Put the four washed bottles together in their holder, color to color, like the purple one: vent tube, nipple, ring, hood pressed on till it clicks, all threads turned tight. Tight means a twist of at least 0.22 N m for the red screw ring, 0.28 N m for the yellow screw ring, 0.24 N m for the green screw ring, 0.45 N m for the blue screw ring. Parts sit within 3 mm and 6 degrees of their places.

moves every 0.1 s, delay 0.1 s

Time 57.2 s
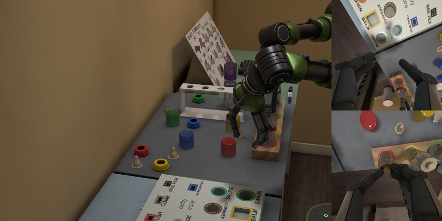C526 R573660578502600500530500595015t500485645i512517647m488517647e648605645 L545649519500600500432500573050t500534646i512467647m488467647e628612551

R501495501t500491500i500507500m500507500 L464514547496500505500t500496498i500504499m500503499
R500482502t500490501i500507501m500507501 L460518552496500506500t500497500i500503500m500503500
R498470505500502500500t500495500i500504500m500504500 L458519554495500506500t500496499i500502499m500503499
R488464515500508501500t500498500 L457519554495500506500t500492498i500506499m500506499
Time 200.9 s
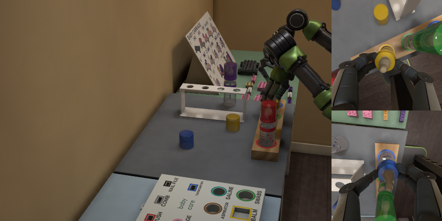C526 R592663648503600496599497487035t500476643i512528645m488528646e678645616 L581662600481597512572505569035t500523643i512472647m488472646e628646522

R500494500500492502500
R500495499500475502500
R500496498501458502500
R500498498501448502500
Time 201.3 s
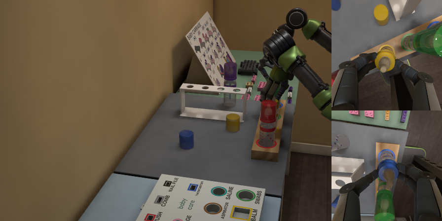C526 R592662648503600496600497495034t500476643i512528646m488528646e677645616 L580662600481598512572505569035t500523643i512472647m488472646e627646523

R500498498501443503500
R500499498500442502500
R500501498500452502500
R500506499500469502500
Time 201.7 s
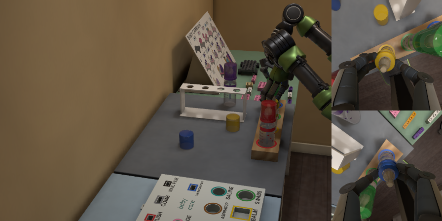C526 R592661647503600499585498553034t500476643i512528646m488528646e670646618 L580662600481598512572505569035t500523643i512472647m488472646e627646523

R500512498
R500518498
R500519498499507500500
R500519500498521500500
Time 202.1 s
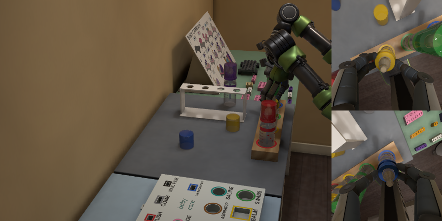C526 R592663647502600501568498574035t500476643i512528646m488528646e668646620 L580662600481597512572505569035t500523643i512472647m488472646e628646522

R500519501497533500500
R500518502496541500500
R501518502496544500500
R502518501496546501500
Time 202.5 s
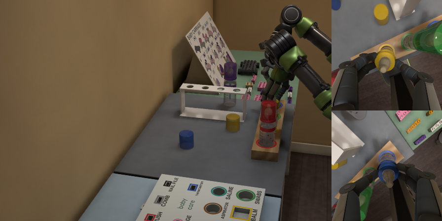C526 R591663647503600501585497553035t500476643i512528645m488528645e671646618 L581662600481597512572505569035t500523643i512472647m488472646e628646522

R502518501497546501500
R502518501497547501500
R501514501497539501500
R501506500497526502500
